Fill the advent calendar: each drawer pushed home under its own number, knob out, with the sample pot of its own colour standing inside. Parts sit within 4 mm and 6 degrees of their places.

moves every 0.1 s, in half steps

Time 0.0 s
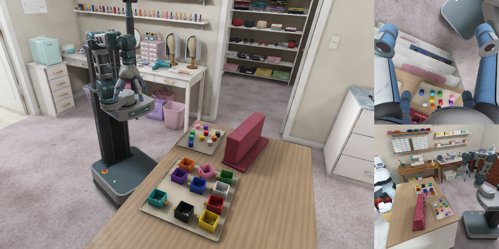C530 R433622530500600500569500572160t500407658i593500658m500593658r407500658e381565577

hold
B500500495
B499500483
B498500466
B497500451
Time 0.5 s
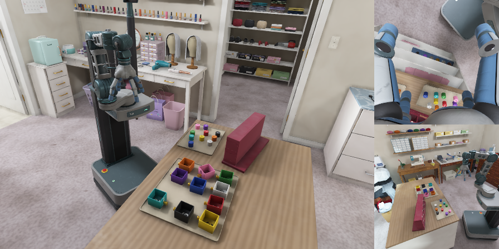C530 R427622528500600500574500567160t500407658i593500658m500593658r407500658e379565578

R498500498 B496500440
B496500433
R498500500 B496500431
B496500433
B496500440
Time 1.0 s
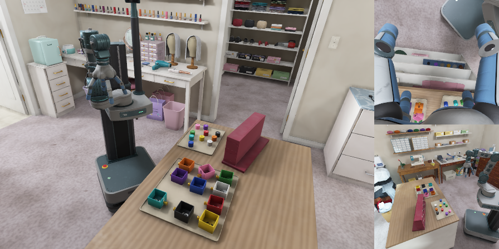C530 R402622524500600500588500547160t500407658i593500658m500593658r407500658e368565584

B496500450
B497500464
B499500480
R502500500 B503500494
R504500499 B513500497
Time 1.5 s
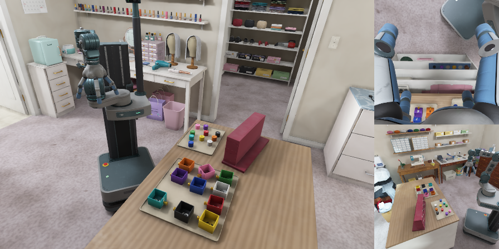C530 R392622523500600500593500538160t500407658i593500658m500593658r407500658e364565588

B527500493
B541500487
B550499483
B556499480
B557499481
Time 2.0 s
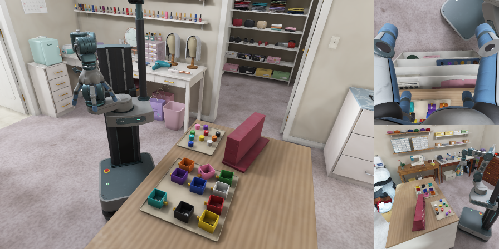C530 R396622502500600500594500533160t500407658i593500658m500593658r407500658e370565568

B553499484
B544499486
B533500490
B519500495
hold
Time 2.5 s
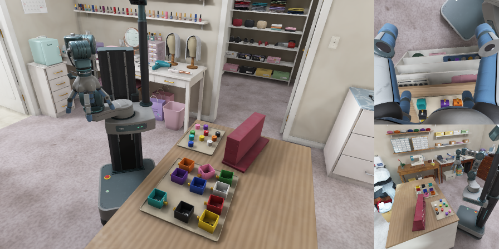C530 R398622481500600500596500529160t500407658i593500658m500593658r407500658e376565549

hold
hold
hold
hold
B502500505
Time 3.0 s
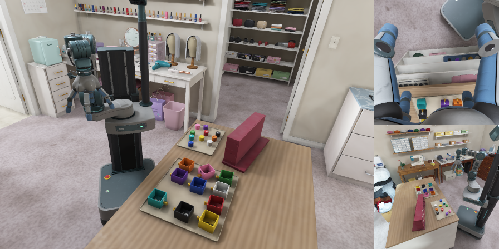C530 R398622482500600500596500529160t500407658i593500658m500593658r407500658e376565549

B505500514
B509500526
B513500537
R502500500 B516501547
B519501556
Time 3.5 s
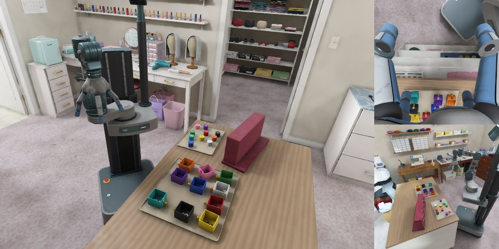C530 R413622476500600500591500541160t500407658i593500658m500593658r407500658e381565541

B522501562
B525502567
R502500500 B526502573
B527502576
B528502577
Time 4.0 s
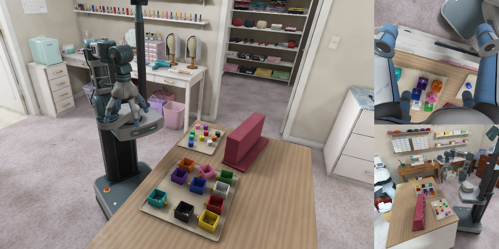C530 R446622469500600500577500564160t500407658i593500658m500593658r407500658e397565523

B528502578
B527502577
B526502573
B525502568
B523502562
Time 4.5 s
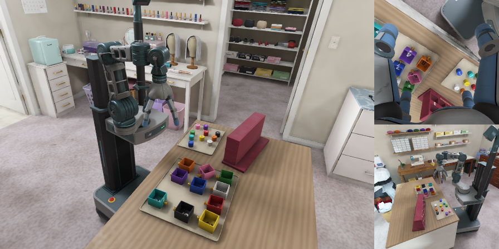C530 R481622472500600500556500583160t500407658i593500658m500593658r407500658e420565510

B520501555
B517501546
B514501537
B510501528
R498500498 B506501517
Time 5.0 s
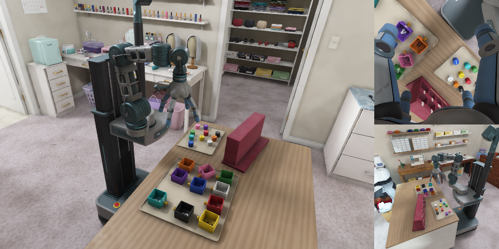C530 R499622477500600500543500590160t500407658i593500658m500593658r407500658e434565505

B502501507
hold
hold
hold
hold
R511508509500502500500t500512500i488500500m500488500r512500500e509508519 B500500500
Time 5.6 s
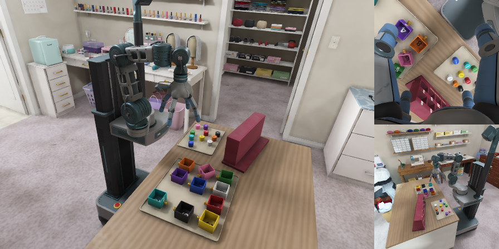C530 R499622477500600500542500591160t500407658i593500658m500593658r407500658e435565505

R525522521500506500500e521516535
R544540542500510500500t500511500i489500500m500489500r511500500e528518530
R556550557500512500500t500510499i490500499m500490499r510500499e532512512
R567560563498514500500t500511500i490500500m500490500r510500500
R576568566498516500500t500511500i489500500m500489500r511500500
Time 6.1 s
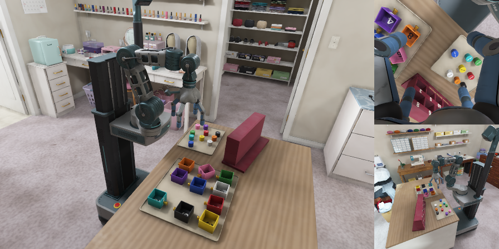C530 R509631487500600500549500587136t500423658i578500658m500578658r422500658e443568510

R576570570500516500500t500512500i489500500m500489500r511500500
R574570570500516500500t500511500i489500500m500489500r511500500
R576570570500516498500t500511500i489500500m500489500r511500500
R578572570502516498500t500512500i489500500m500489500r511500500
R576570570502518498500t500512500i489500500m500489500r511500500
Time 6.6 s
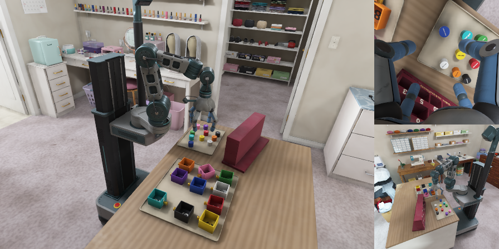C530 R531652507499600499563501578100t500442658i561500658m500561658r439500658e463565510

R576570570502518498500t500512500i489500500m500489500r511500500
R574568568500516498500t500512500i488500500m500488500r512500500
R569564563502514498500t500512500i488500500m500488500r512500500
R555550549502512498500t500512500i487500500m500487500r513500500
R537532533502508498500t500506500i487500500m500487500r513500500
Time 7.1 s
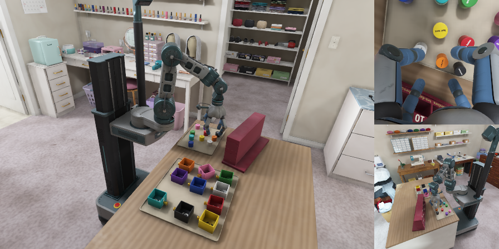C530 R549669523499600500573501568064t500461658i544500658m500544658r456500658e489565517

R518516516t500505500i494500500m500494500r506500500
Rt500502500i494500500m500494500r506500500
R500500500t500505499i495500498m500495498r505500498
Rt500501500i497500500m500497500r503500500
Ri499500500m500499500r501500500
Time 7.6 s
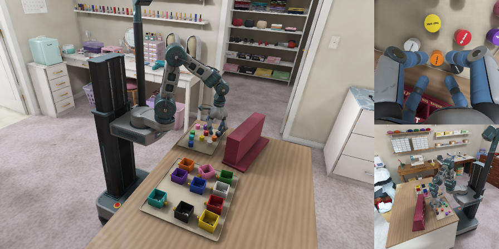C530 R551671525500600500574500567048t500467657i534500657m500534657r466500657e492565518

R500508500t500505500i490500500m500490500r510500500
R500522500i495500500m500495500r505500500
R500532500i495500500m500495500r505500500
R500532500t500505500i496500500m500496500r504500500
R500522500t500502499i495500498m500495498r505500498
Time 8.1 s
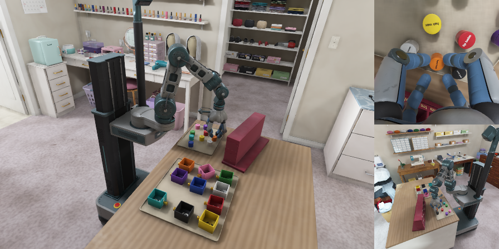C530 R552676525500600500574500567036t500473657i528500658m500528658r472500658e495566519

R498510500t500503500i497500500m500497500r503500500
Rt500502499i496500499m500496499r504500499
Rt500501501i500500501m500500501r500500501
Rt500502499i497500499m500497499r503500499
Rt500502501i498500501m500498501r502500501
Rt500504500i496500500m500496500r504500500
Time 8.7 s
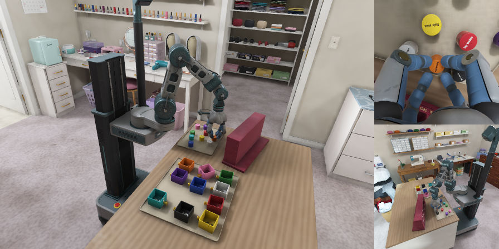C530 R551678525500600500574500567027t500477657i523500657m500523657r477500657e496566519

Ri497500501
Rt500505500i496500500m500496500r504500500
Rt500505500i495500500m500496500r504500500
Ri495500500m500496500r504500500
Rt500505500i495500500m500496500r504500500
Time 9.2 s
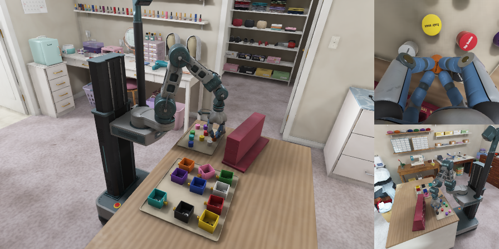C530 R551677525500600500574500567016t500483657i517500657m500518657r482500657e496566519

Rt500505500i495500500m500496500r504500500
Rt500505500i495500500m500496500r504500500
Rt500500499i499500500m500496500r504500500
Rt500500499i500500499m500501500r504500500
Rt500504499i495500498m500497499r502500499
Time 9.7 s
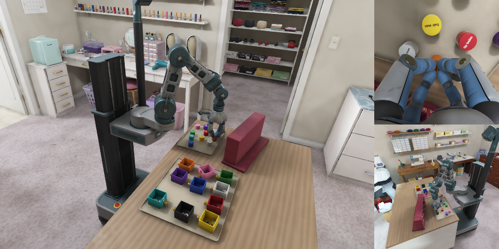C530 R551677525500600500574500567010t500486658i515500658m500515658r486500658e496566519

Rt500507498i491500496m500493496r507500496
Ri489500495m500492496
Rr507500496
Ri490500495
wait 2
R499488496500502500500
R495470491500504500500
R481450468500508500500t500505497i492500496m500494497r505500497
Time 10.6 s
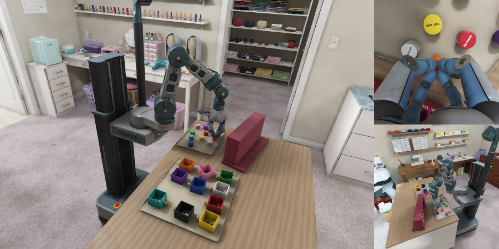C530 R551674525500600500575500566010t500486658i515500658m500515658r486500657e494566518

R466440444500512500500
R451444424500516500500
R443454413500518500500t500506497i491500496m500492496r507500497
R440468405498520500500
R438482402498520502500i490500495r508500496
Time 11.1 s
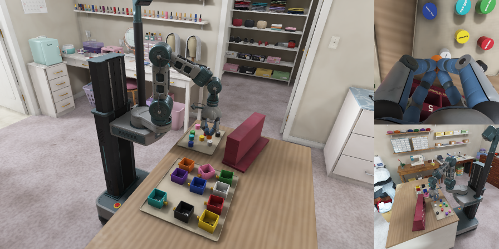C530 R539661505501600500584499555010t500486658i515500658m500515658r486500657e474564511

R435496398500518502500
R433508396500518502500
R433514394500520500500
R435516396498520500500
R435516398498518500500
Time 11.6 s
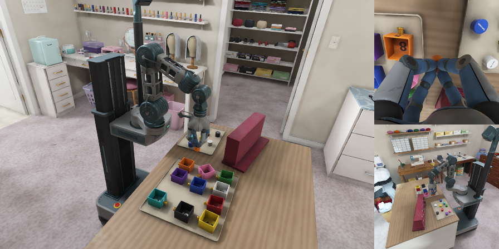C530 R522663477500600500592500539010t500486658i515500658m500515658r486500657e464564506

R438516406498516500500
R454510428500512500500
R471506454500508500500
R489504479498504500500
R497502494
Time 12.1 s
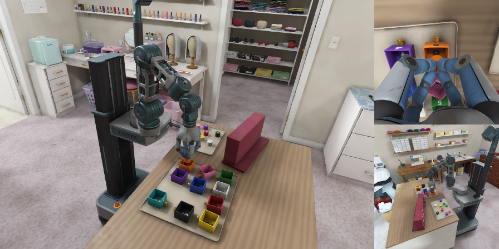C530 R511666461500600500595499530010t500486658i515500658m500515658r486500657e463564500

hold
hold
hold
R500512500
R500524500
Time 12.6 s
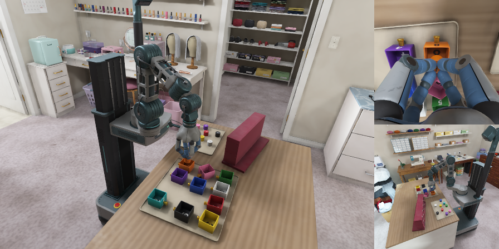C530 R511667461500600500595500530010t500486658i515500658m500515658r486500657e463564500

R500532500500500502500
R500534500
R500530500
R498526500
R498518502
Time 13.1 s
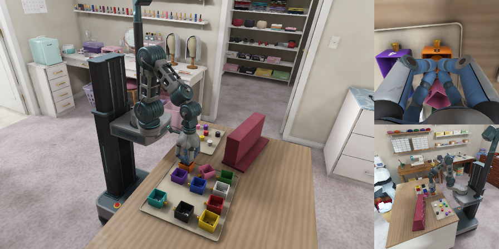C530 R511675461499600500595501530010t500486658i515500658m500515658r486500657e468565497

R500512500
Rt500503498i494500497m500494497r505500497
Rt500498499i500500498m500500498r499500499
Rt500495500i504500500m500503500r496500500
Rt500494500i505500500m500504500r495500500
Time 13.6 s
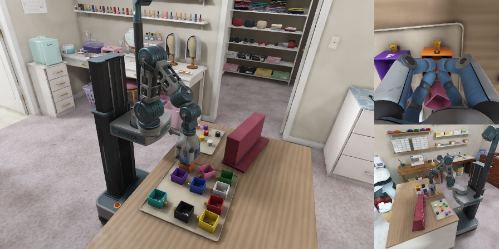C530 R511676461500600500595501530011t500485657i515500657m500515657r485500657e469565496

Rt500496501
Rr498500500
hold
hold
R500492500
R498484502
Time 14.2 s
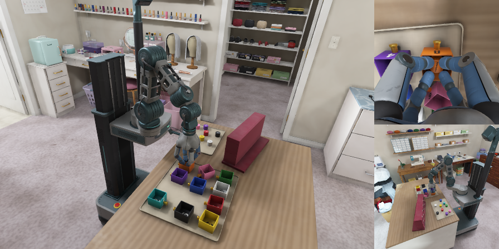C530 R511675461499600500595501530019t500481658i519500658m500519658r481500657e468565496

R494476503499500496500
R487474508499500494500t500494500i506500500m500506500r494500500
R474484514497500490500t500482500i518500500m500518500r482500500
R464496519494500487500t500472500i529500500m500529500r471500500e433498527
R459504522492500485500t500471500i533500500m500533500r467500500e415500514
